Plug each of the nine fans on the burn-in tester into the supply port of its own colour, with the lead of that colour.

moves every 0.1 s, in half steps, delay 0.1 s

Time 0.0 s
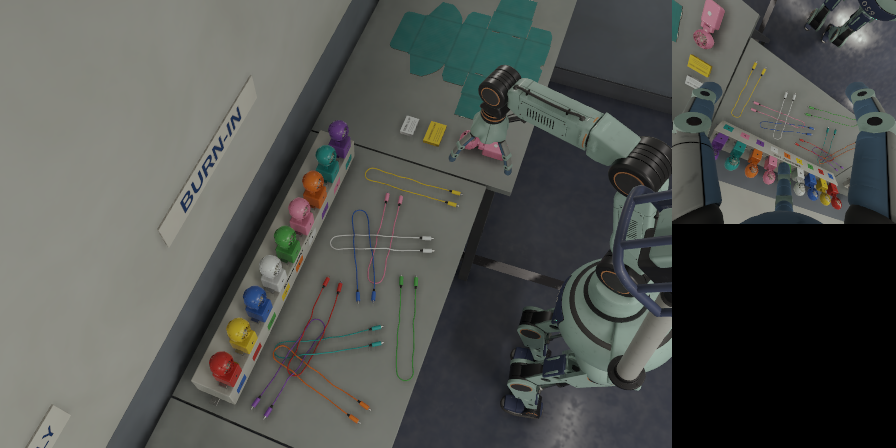C563 R584867484500600500469499405142t500418647i571541647m429541647e649800426

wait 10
R500504500
R500512500e500512500
R502522500e500526500
R502532498e500540500
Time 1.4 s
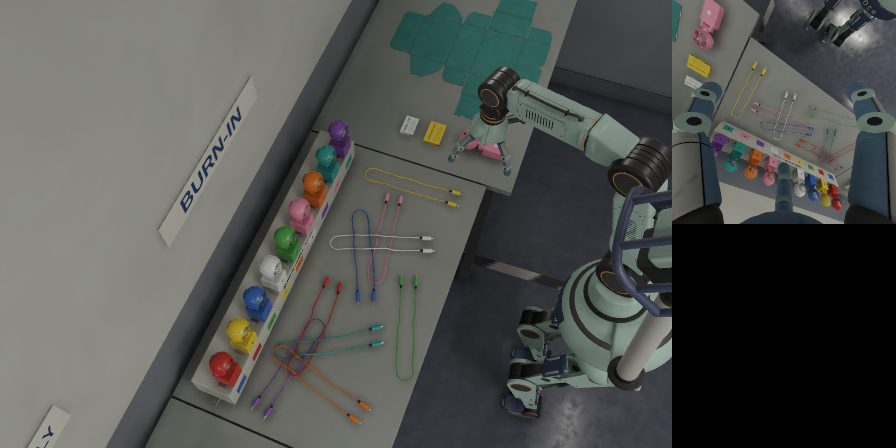C563 R584870485500600499469499405142t500418647i571541647m429541647e649802426

R502536498500500500500e500546500
R500544500e500548500
R498552502e500546500
R498548500e500544500
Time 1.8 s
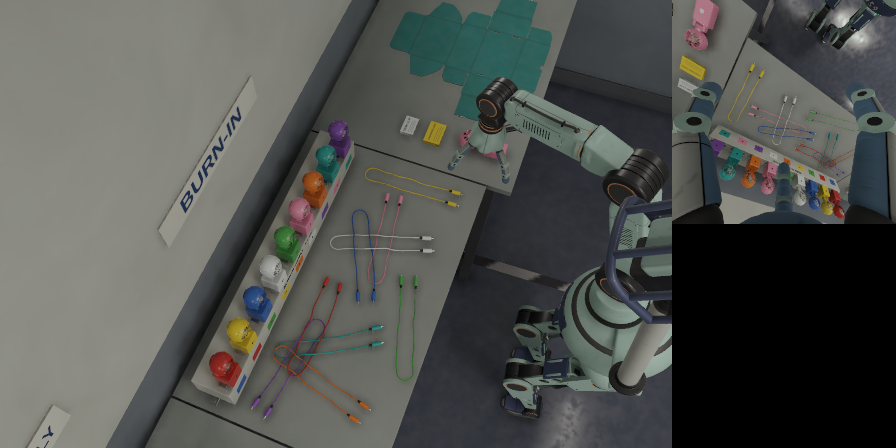C563 R584880484500600499469499405142t500418647i571541647m429541647e649812426

R500542500e500542498
R500538500e500540498
R500540500e500540500
R500538500e500538500
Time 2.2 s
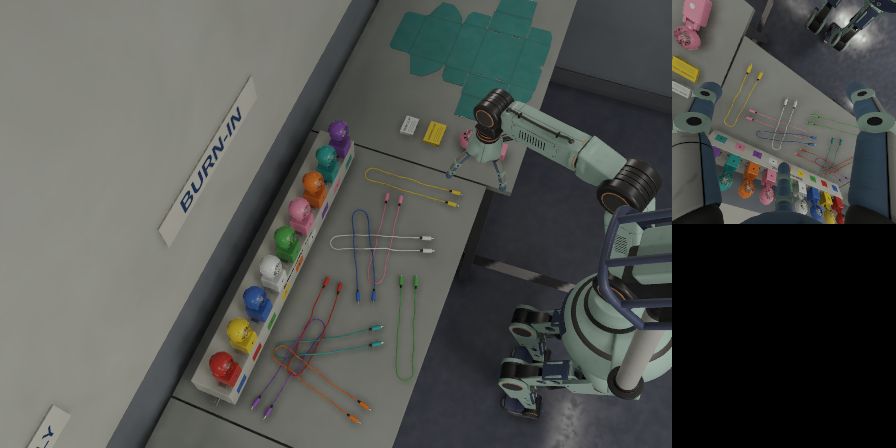C563 R584889484500600499469499405142t500418647i571541647m429541647e649821426

R500540500e498538500
R498538502e498538500
R498538502e498540500
R500542500e498540498
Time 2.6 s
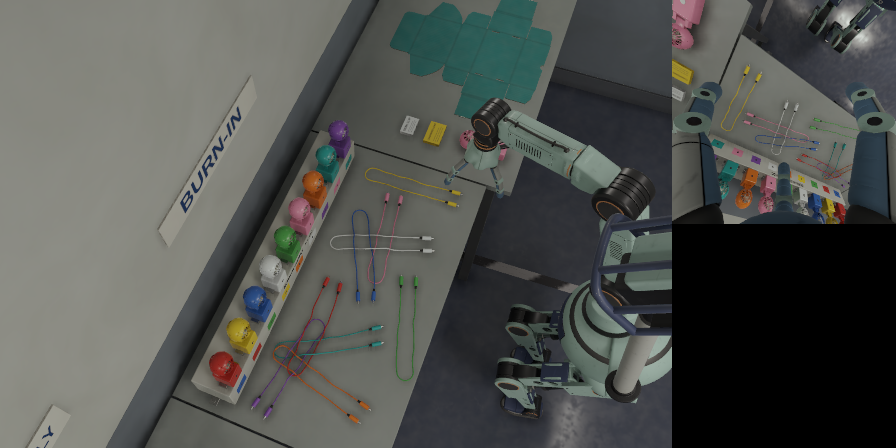C563 R584898485500600499469499405142t500418647i571541647m429541647e648830426

R500544500e498540498
R498542500e496542498
R498540500e496542498
R500540500e496542498
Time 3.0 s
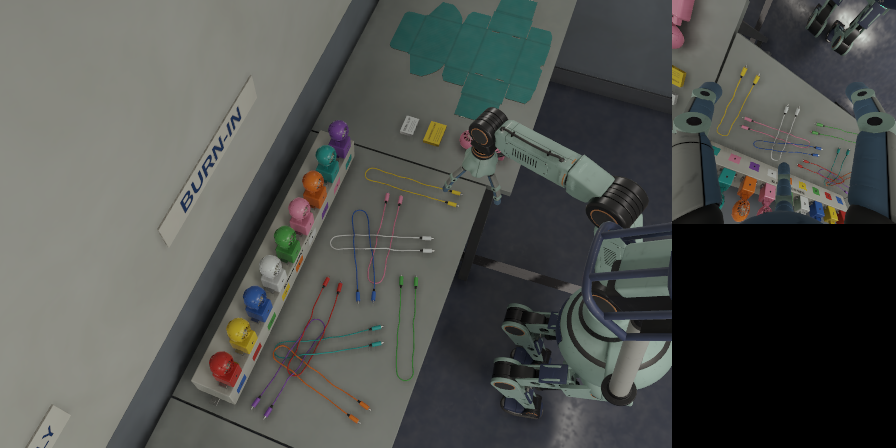C563 R584908485500600499469499405142t500418647i571541647m429541647e648839425

R500544500e496544496
R500542500e496544496
R500542500e496544496
R500540500e496544496
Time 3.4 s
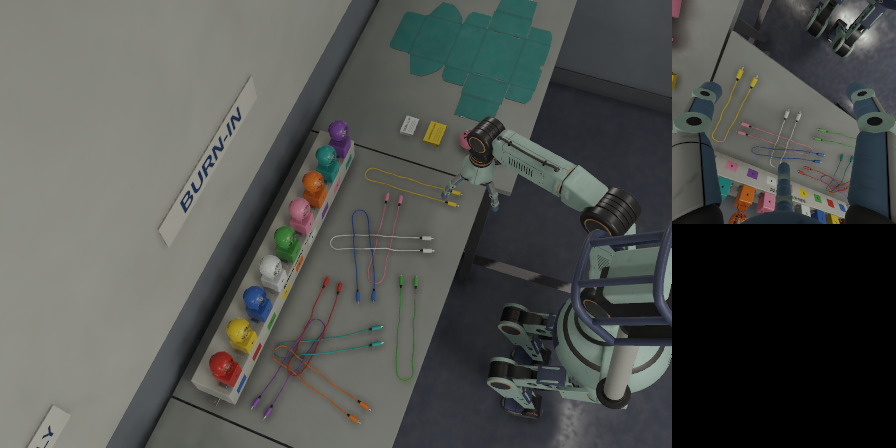C563 R584916485500600499469499405142t500418647i571541647m429541647e647848425

R500538500e497542494
R500536500e497542494
R500528500e497542494
R502516498e499528494
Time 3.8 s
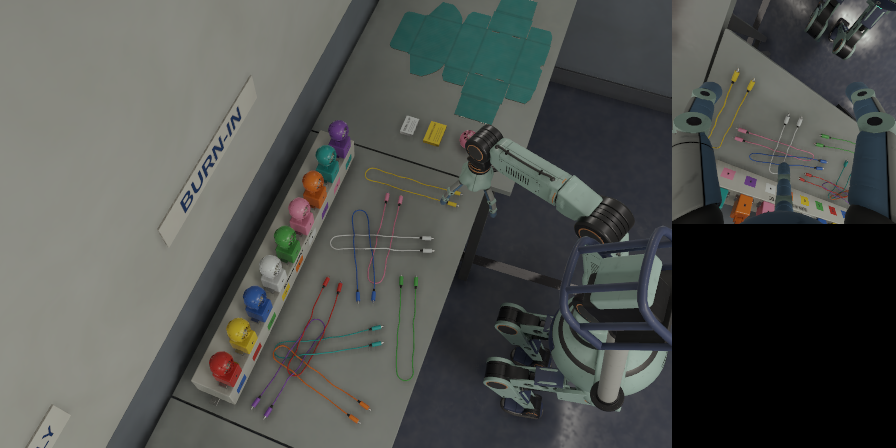C563 R584924485500600499469499405142t500418647i571541647m429541647e646858423

R502506498e500510496
hold
R500502502500500500500
hold
hold
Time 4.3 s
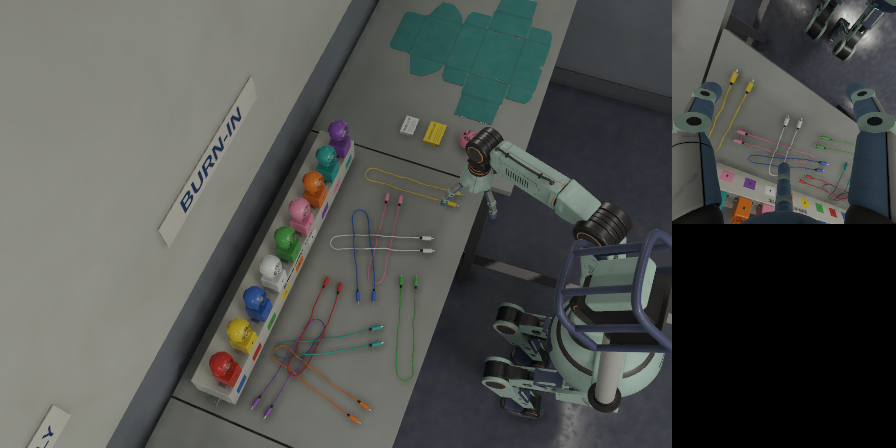C563 R584924485500600499469499405142t500418647i571541647m429541647e646859423

hold
B501503499
B504508498
B508513496
B511519495
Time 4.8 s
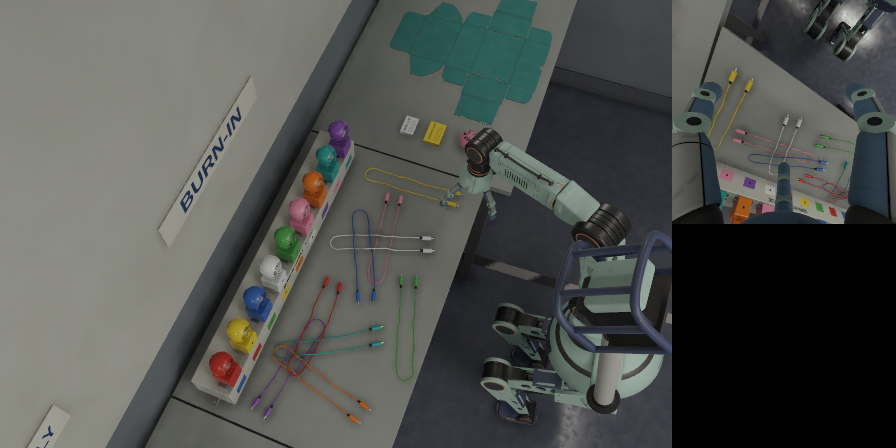C563 R582924483500600499468499405142t500418647i571541647m429541647e644859421

B513524493
B516528492
B518531491
R498502500 B519534491
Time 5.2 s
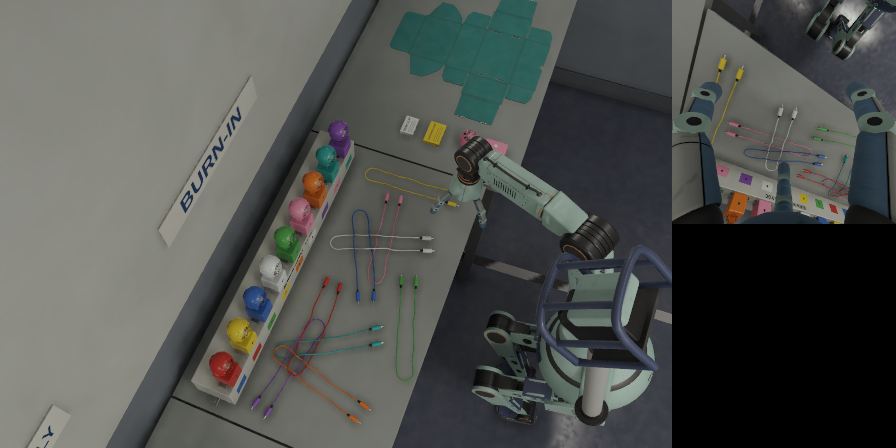C563 R574924476500600499466499406142t500418647i571541647m429541647e634859412

B519535490
B520535490
B520535490
B519534490
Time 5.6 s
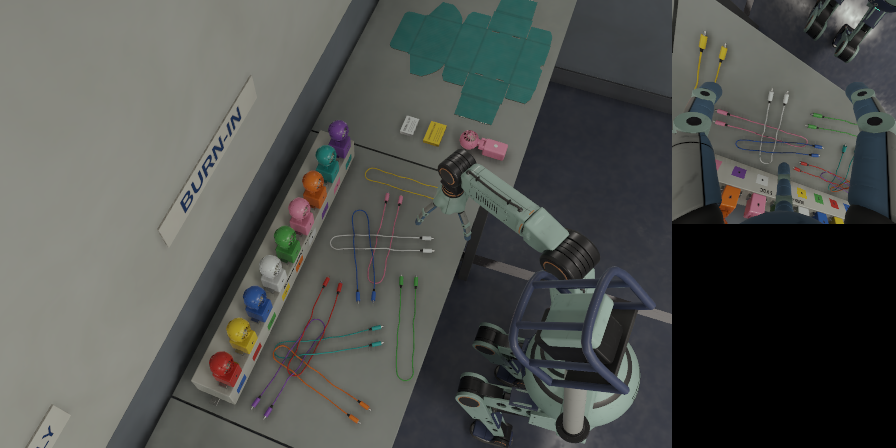C563 R562924466500600499463499407142t500418647i571541647m429541647e621859401

B517531491
B515527492
B513523494
B510518495
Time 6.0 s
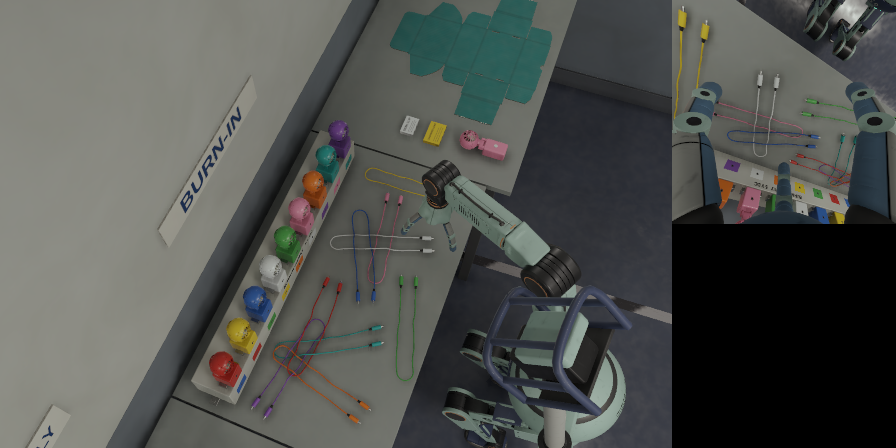C563 R552924459500600500461499408142t500418647i571541647m429541647e610859393

B507513496
B504507498
hold
hold
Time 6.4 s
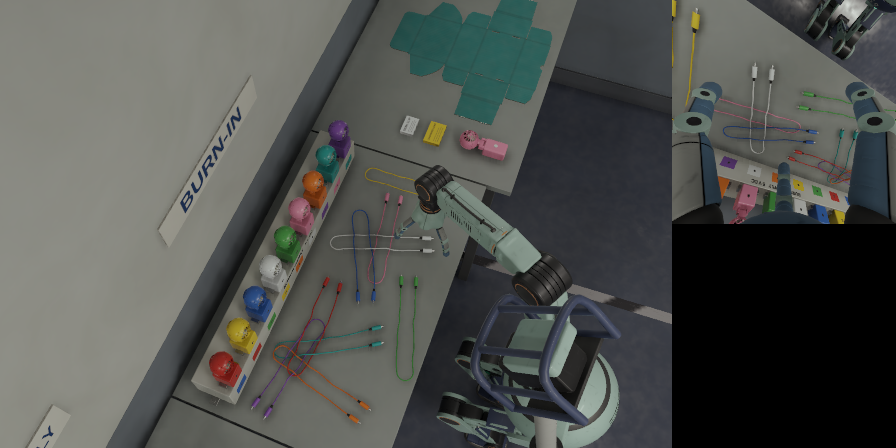C563 R551924457500600500460500408142t500418647i571541647m429541647e607859391

hold
hold
hold
hold
R495504510504500498500t500511500i491495500m509495500
